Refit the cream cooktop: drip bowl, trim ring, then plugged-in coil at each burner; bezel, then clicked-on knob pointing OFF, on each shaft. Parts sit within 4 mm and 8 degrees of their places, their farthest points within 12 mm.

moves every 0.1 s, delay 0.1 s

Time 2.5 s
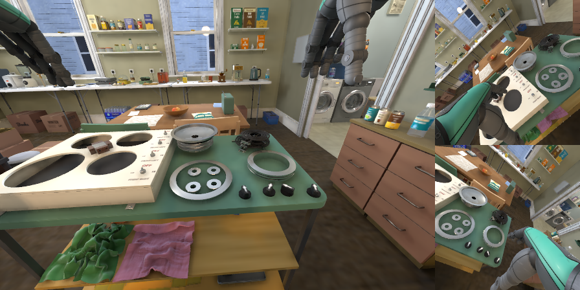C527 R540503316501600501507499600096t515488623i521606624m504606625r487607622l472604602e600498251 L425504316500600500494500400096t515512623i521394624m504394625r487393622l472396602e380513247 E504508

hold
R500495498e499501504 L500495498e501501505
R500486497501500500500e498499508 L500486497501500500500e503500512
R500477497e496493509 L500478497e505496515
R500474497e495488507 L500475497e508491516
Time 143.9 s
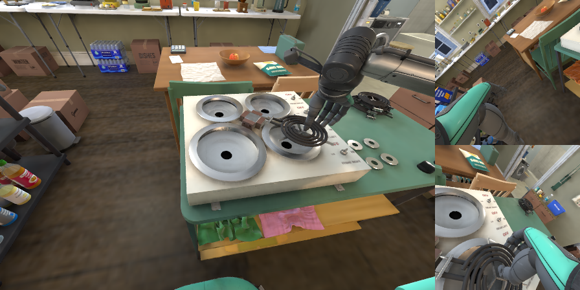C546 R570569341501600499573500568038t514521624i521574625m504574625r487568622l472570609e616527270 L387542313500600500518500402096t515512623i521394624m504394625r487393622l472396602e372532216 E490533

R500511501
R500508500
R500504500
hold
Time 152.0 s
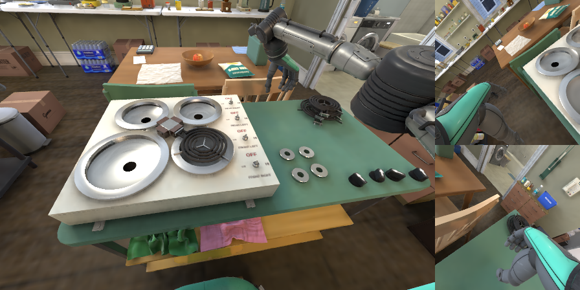C546 R557569394501600499590500544050t515514625i521579626m504579625r488580622l473581609e566525304 L387542313500600499518500402096t515512623i521394624m504394625r487393622l472396602e372532216 E490533

B502431501
B501433501
B501437501
B501441501
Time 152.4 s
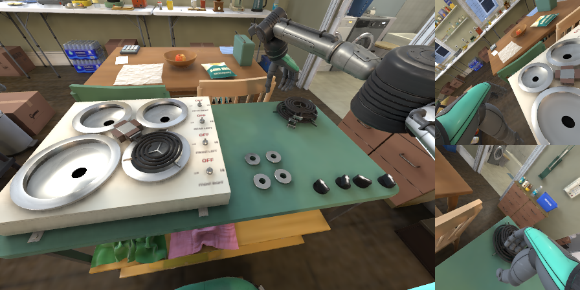C546 R557569394501600499590500544050t515514625i521579626m504579625r488580622l473581609e566525303 L387542313500600499518499402096t515512623i521394624m504394625r487393622l472396602e372532216 E490533

B501446500
B501451500
B501457500
B501463501
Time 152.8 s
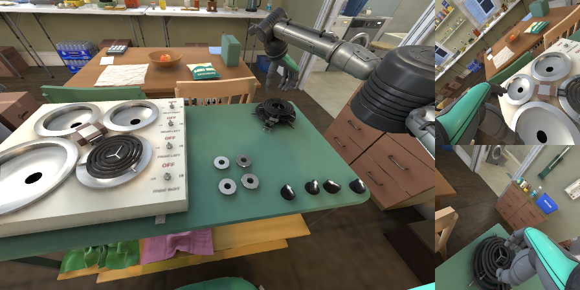C546 R557569394501600499590500544050t515514625i521579626m504579625r488580622l473581609e566525304 L387542313500600499518500402096t515512623i521394624m504394625r487393622l472396602e372532216 E490533

B500470501
B500478500
B500485500
hold
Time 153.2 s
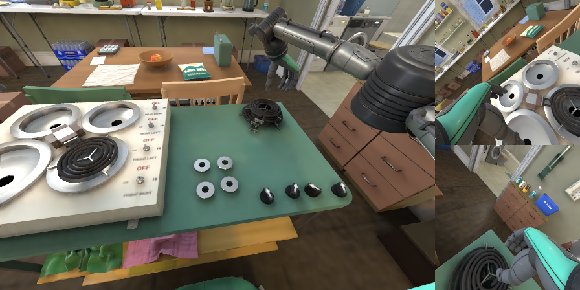C546 R557569394500600499590500544050t515514625i521579626m504579625r488580622l473581609e566525304 L387542313500600499518499402096t515512623i521394624m504394625r487393622l472396602e371532216 E490533

hold
hold
hold
hold
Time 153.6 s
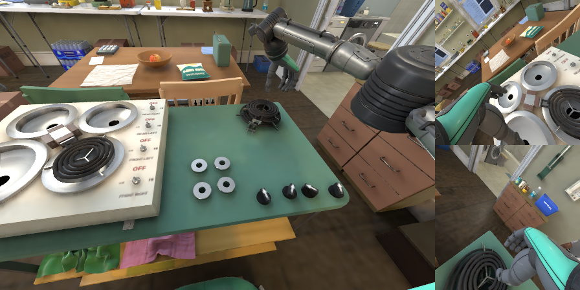C546 R557569394501600499590500544050t515514625i521579626m504579625r488580622l473581609e567525304 L387542313500600499518499402096t515512623i521394624m504394625r487393622l472396602e372532216 E490533

hold
hold
hold
R501508498
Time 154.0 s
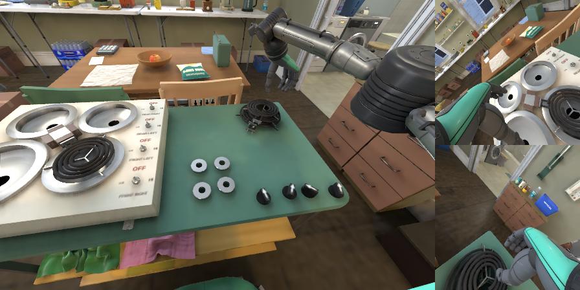C546 R557569394501600499590500544050t515514625i521579626m504579625r488580622l473581609e566525304 L387542313500600499518500402096t515512623i521394624m504394625r487393622l472396602e372532216 E490533

R504518497500501500500
R506526497
R505528497501501500500
R503525497
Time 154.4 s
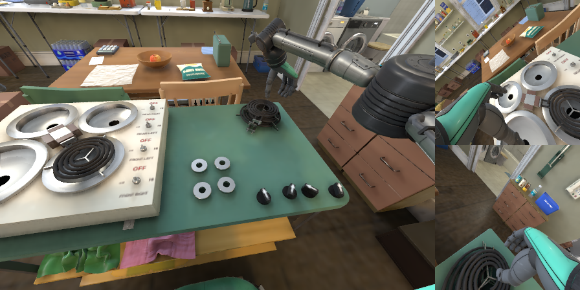C546 R559576393501600499590500543050t515514625i521579626m504579625r488580622l473581609e569528304 L387542313500600499518500402096t515512623i521394624m504394625r487393622l472396602e372532216 E490533

R502520498
R500514499
R500511500
R500506500
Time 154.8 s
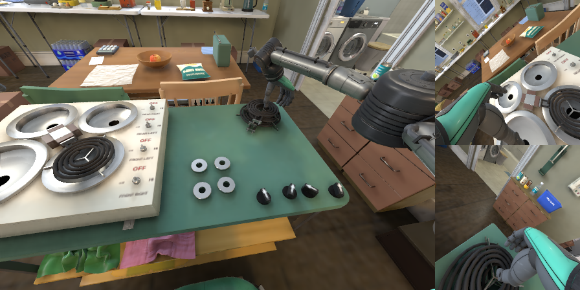C546 R560585392501600500591499542050t515514625i521579626m504579625r488580622l473581609e571532303 L387542313500600499518500402096t515512623i521394624m504394625r487393622l472396602e372532216 E490533

hold
hold
Rt500503500i500497500m500497500r500497500l500498500
Rt500505500i500495500m500495500r500495500l500496500
Ri500495500m500495500l500496500
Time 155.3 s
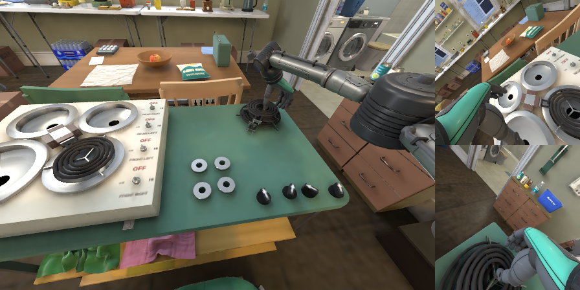C546 R560586392501600500591499542049t515515625i521578626m504579625r488579622l473581609e571533303 L387542313500600499518500402096t515512623i521394624m504394625r487393622l472396602e372532216 E490533

Rt500505500i500499500m500495500r500495500l500496500
Rt500499500i500501500m500495500r500495500l500496500
Rt500501500i500499500m500499500r500495500l500495500
Rt501516497i500490498m500496498r500496500l500495500
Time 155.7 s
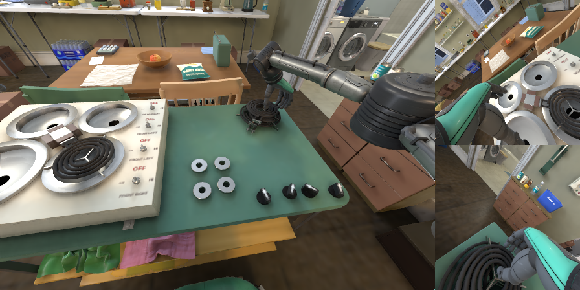C546 R560586392501600500591499542042t515518625i521576626m504574626r488573622l473576609e571533303 L387542313500600499518500402096t515512623i521394624m504394625r487393622l472396602e372532216 E490533

Rt503532491i499483496m500493497
R500498500t504542485i499478494m501489496
R500492500t504540485r500494499
R498483500i500476493m501487496l500498500
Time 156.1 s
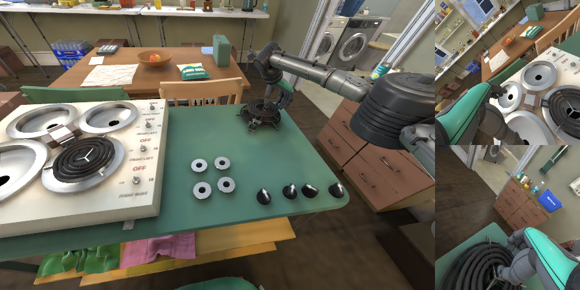C546 R560586392501600500591499542038t515520624i521574625m504573625r488570622l472571609e571533303 L387542313500600499518499402096t515512623i521394624m504394625r487393622l472396602e372532216 E490533

R489476498500496500500
R478472496500491500500t503539485r500494498e501483499
R467474495499486500500
R458479494499483501500
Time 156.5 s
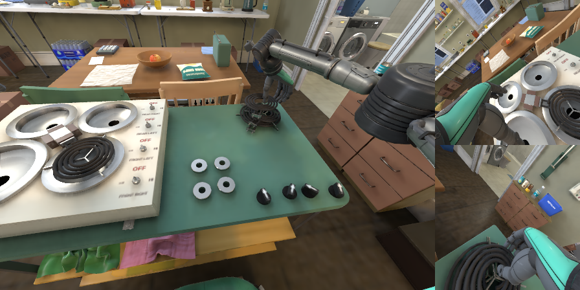C546 R555578392501600500588499548038t516521624i522574625m505573625r487568622l472569609e571528303 L387542313500600499518499402096t515512623i521394624m504394625r487393622l472396602e372532216 E490533

R453485494500482501500
R453488494500481501500
R454490493499481501500
R453491493499481501500e487495502
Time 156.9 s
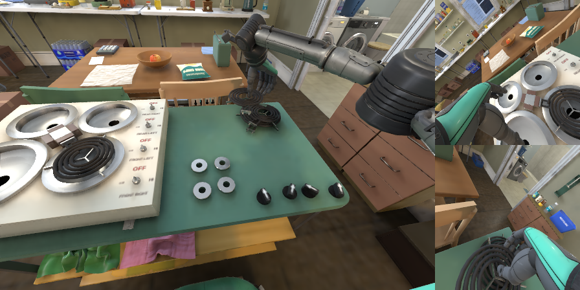C546 R535571389501600499572500570038t516520624i522574625m505573625r487567621l472569609e569525303 L387542313500600499518499402096t515512623i521394624m504394625r487393622l472396602e372532216 E490533

R453493494500481501500e486495502
R453494493500481501500e485496502
R454495493499482501500
R454494494499482501500
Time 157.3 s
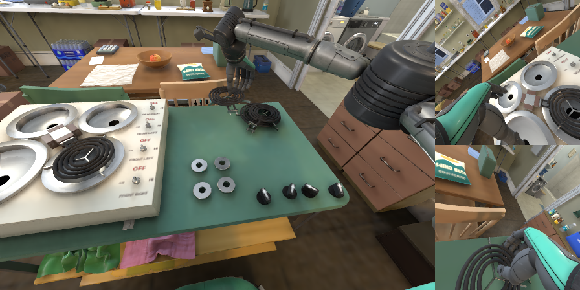C546 R515568386501600499549501587038t516520624i522574625m505573625r487567621l472569609e563523304 L387542313500600499518499402096t515512623i521394624m504394625r487393622l472396602e372532216 E490533

R454496494499481501500
R453496493500481501500
R454496493500481501500e477498500
R454496494500481501500
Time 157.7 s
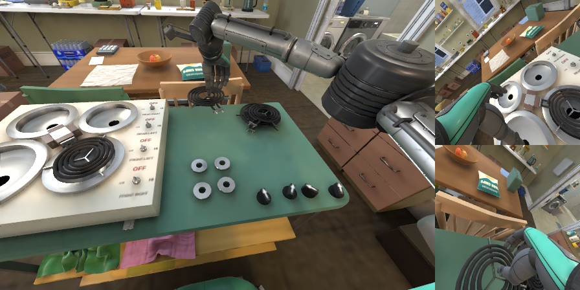C546 R494566384501600498522502597038t516520624i522574625m505573625r487567621l472569609e553524305 L387542313500600499518499402096t515512623i521394624m504394625r487393622l472396602e372532216 E490533

R454496494500482501500
R453498493499482501500
R456498494499482501500
R460498494500484501500
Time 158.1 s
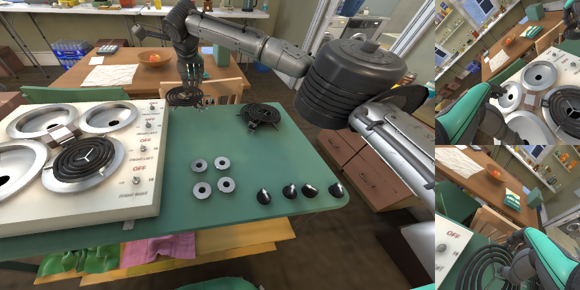C546 R474565381501600497494503600038t516520624i522574625m505573625r487567621l472569609e540524303 L387542313500600499518499402096t515512623i521394624m504394625r487393622l472396602e372532216 E490533

R469498496500488501500
R479498497500492500500
R490499498500496500500t502540485r502495499
hold
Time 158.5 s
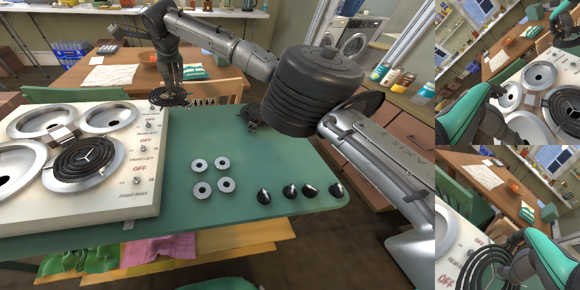C546 R460565379502600497475504597038t516520624i522574625m505573625r487567621l472569609e528525300 L387542313500600499518499402096t515512623i521394624m504394625r487393622l472396602e372532216 E490533

hold
hold
hold
hold
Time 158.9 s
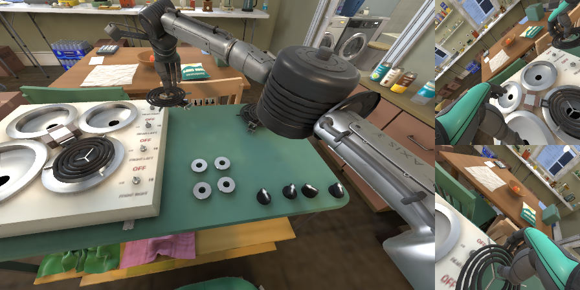C546 R459565379502600497474503596038t515520624i522574625m505573625r488568621l472569609e527525300 L387542313500600499518499402096t515512623i521394624m504394625r487393622l472396602e372532216 E490533

B500502500
B500507500
B500514500
B500522499
B500530499
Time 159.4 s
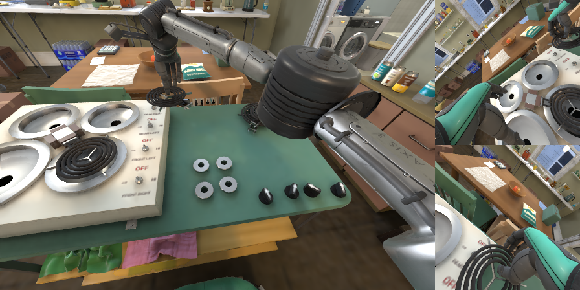C546 R459565379501600497474503597038t515520624i522574625m505573625r488568621l472569609e526525299 L387542313500600499518499402096t515512623i521394624m504394625r487393622l472396602e371532216 E490533

B500537499
B501542499
B501547499
B500552499
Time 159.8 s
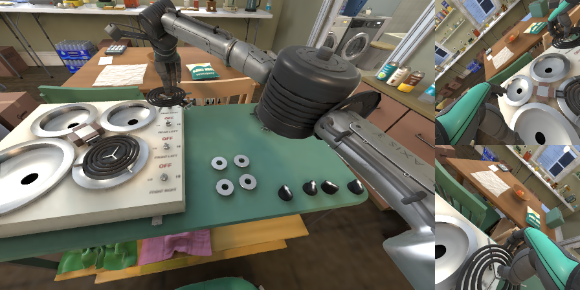C546 R459565379502600497474503596038t515520624i522574625m505573625r488568621l472569609e527525300 L387542313500600499518500402096t515512623i521394624m504394625r487393622l472396602e372532216 E490533

B500556499
B501558499
B501560499
B500560499
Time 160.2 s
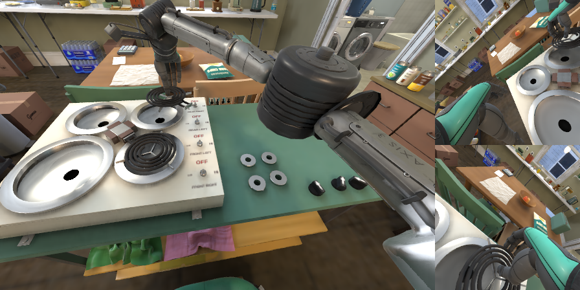C546 R459565379502600497474503596038t515520624i522574625m505573625r488568621l472569609e527525300 L387542313500600500518500402096t515512623i521394624m504394625r487393622l472396602e372532216 E490533

B500560499
B500559499
B501557499
B501553499
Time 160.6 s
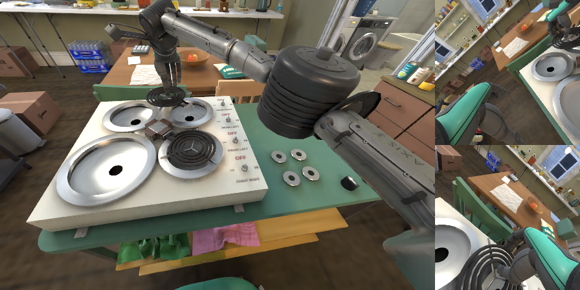C546 R459565379502600497474503596038t515520624i522574625m505573625r488568621l472569609e527525300 L387542313500600499518500402096t515512623i521394624m504394625r487393622l472396602e372532216 E490533

B500549499
B500544499
B500538499
B500532499
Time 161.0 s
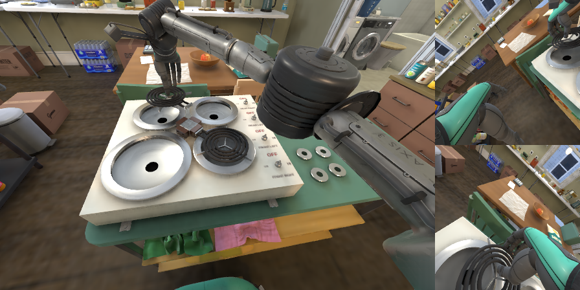C546 R459565379502600497474503596038t515520624i522574625m505573625r488568621l472569609e528525300 L387543313500600499518499402096t515512623i521394624m504394625r487393622l472396602e373532216 E490533

B500525499
B501518500
B500510500
hold
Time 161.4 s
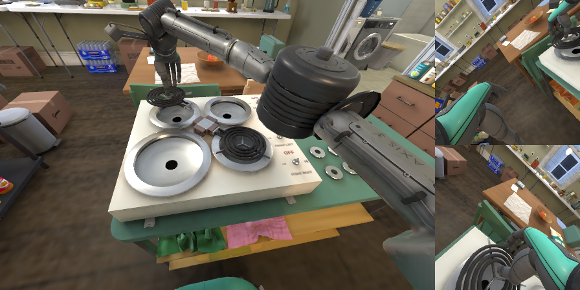C546 R459565379502600497474503596038t515520624i522574625m505573625r488568621l472569609e528525300 L387543313500600500518499402096t515512623i521394624m504394625r487393622l472396602e373532216 E490533

hold
hold
hold
hold
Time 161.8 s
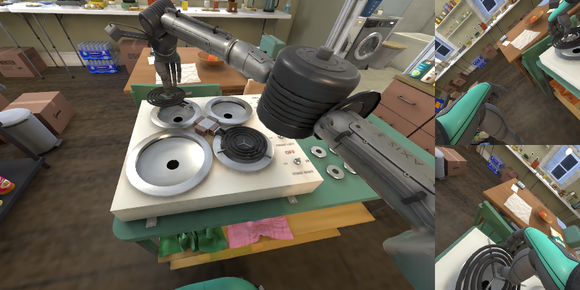C546 R459565379502600497474503597038t515520624i522574625m505573625r488568621l472569609e527525300 L387542313500600500518500402096t515512623i521394624m504394625r487393622l472396602e372532216 E490533

hold
hold
hold
R505506500501501501500
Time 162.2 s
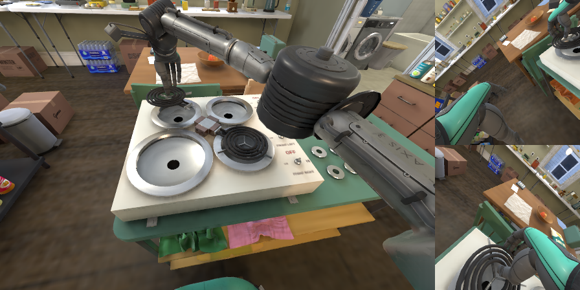C546 R459565379502600497474503596038t515520624i522574625m505573625r488568621l472569609e527525300 L387542313500600499518499402096t515512623i521394624m504394625r487393622l472396602e372532216 E490533

R508513500
R509515499501501501500
R508513499501501502500
R505512499
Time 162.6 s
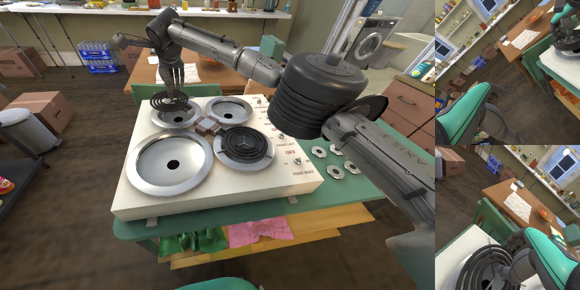C546 R461570379500600499475501597038t515520624i522574625m505573625r488568621l472569609e533528302 L387542313500600499518499402096t515512623i521394624m504394625r487393622l472396602e372532216 E490533

R502510499
R500506499
R500501499
hold
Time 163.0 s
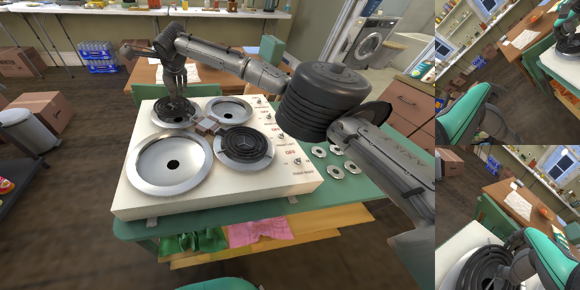C546 R463575379499600499475500597038t515520624i522574625m505573625r488568621l472569609e537530303 L387542313500600499518499402096t515512623i521394624m504394625r487393622l472396602e372532216 E490533

hold
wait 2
R500499500
R500500500500500499500
hold
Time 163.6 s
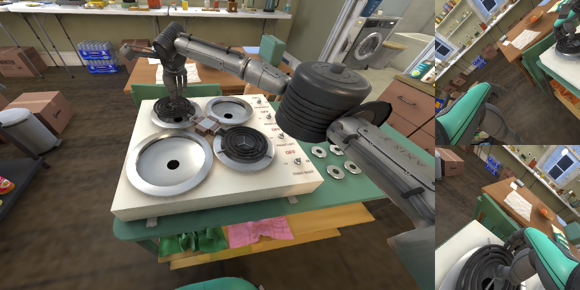C546 R463575379499600499476501597038t515520624i522574625m505573625r488568621l472569609e537530303 L387542313500600499518499402096t515512623i521394624m504394625r487393622l472396602e372532216 E490533

R500499499
R501498499
R503498498i498477494m499488497r501494498
R503499498
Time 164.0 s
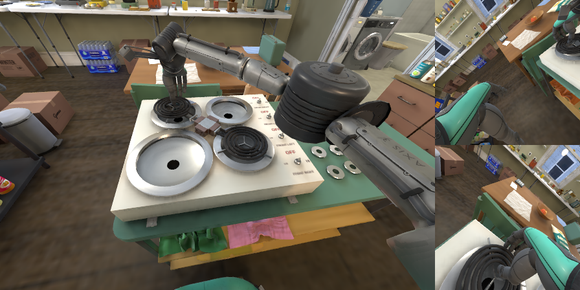C546 R463575379500600499476501597038t515520624i522574625m505573625r488568621l472569609e536530303 L387542313500600499518499402096t515512623i521394624m504394625r487393622l472396602e372532216 E490533

R503499498
R503499497
R504499497500500500500
hold
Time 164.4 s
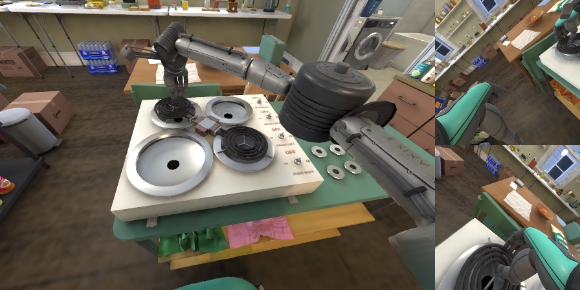C546 R464575378500600500475500597038t516521624i521575626m503573625r488568621l472569609e539530303 L387542313500600499518499402096t515512623i521394624m504394625r487393622l472396602e372532216 E490533

hold
Rt500538485i499474493m501487496
hold
R501499498
R498498501
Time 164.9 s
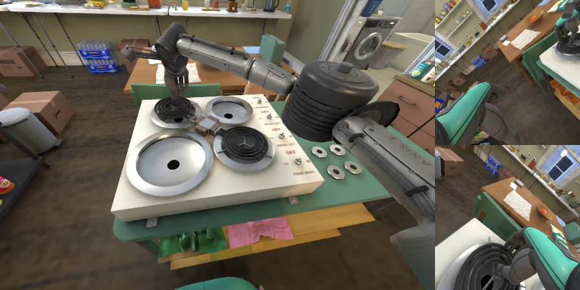C546 R464575378500600500475500597038t517522624i520575626m504574626r488568621l472569609e540531303 L387543313500600499518499402096t515512623i521394624m504394625r487393622l472396602e372532216 E490533

R494497504
R494497503
hold
hold
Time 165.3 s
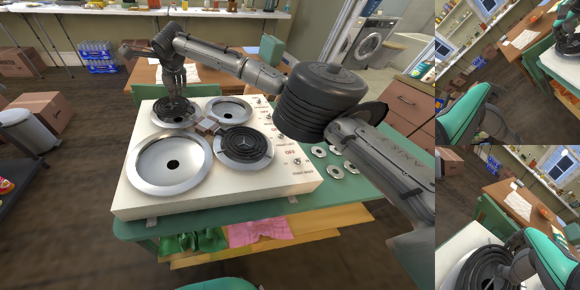C546 R462574380500600500475500597038t516521624i520574626m504573625r488568621l472569609e535530303 L387542313500600499518500402096t515512623i521394624m504394625r487393622l472396602e372532216 E490533

hold
R502499499500498502500t500539484i500476493
R502500498500497504500
R502500499500498503500
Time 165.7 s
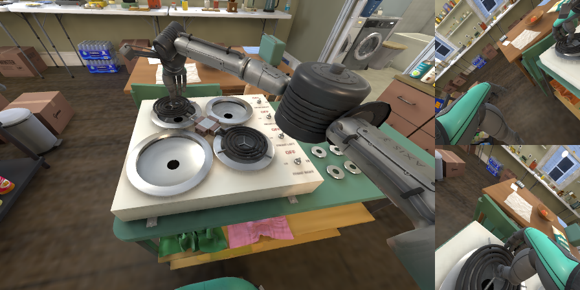C546 R463574380498600500474500596038t515521624i520574626m504573625r488568621l472569609e537531303 L387542313500600499518500402096t515512623i521394624m504394625r487393622l472396602e372532216 E490533

hold
hold
hold
hold
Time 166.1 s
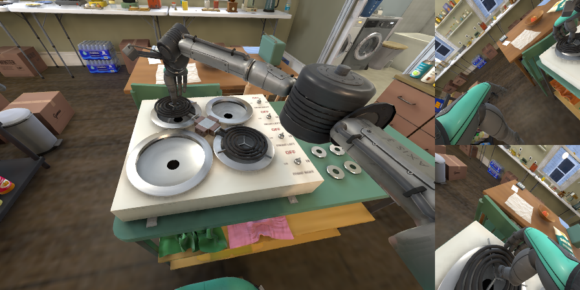C546 R463575379496600500472499596038t514520624i521574625m504573625r488569621l472569609e539531304 L387542313500600499518499402096t515512623i521394624m504394625r487393622l472396602e372532216 E490533

R500500498500502499500
R500500498500504498500
R499499499500503499500
R500499499
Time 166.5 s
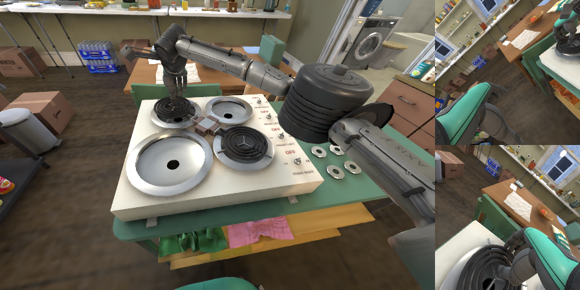C546 R462575379498600500476499597038t514520624i521574625m504573625r488569621l472569609e538531303 L387542313500600499518499402096t515512623i521394624m504394625r487393622l472396602e372532216 E490533

R502499499
R503499498
R503499498
R502499498
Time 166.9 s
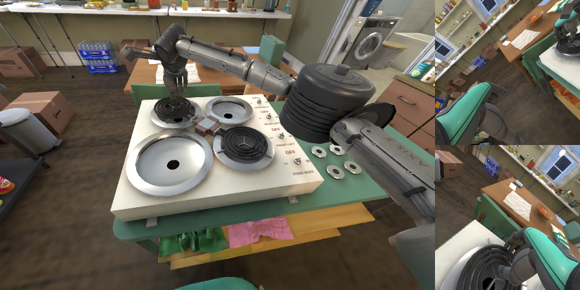C546 R463575379497600500476499597038t514520624i521574625m504573625r488569621l472569609e539531303 L387542313500600499518499402096t515512623i521394624m504394625r487393622l472396602e372532216 E490533

R503499497
R503499497
R503499498
Rt503540485r501494498
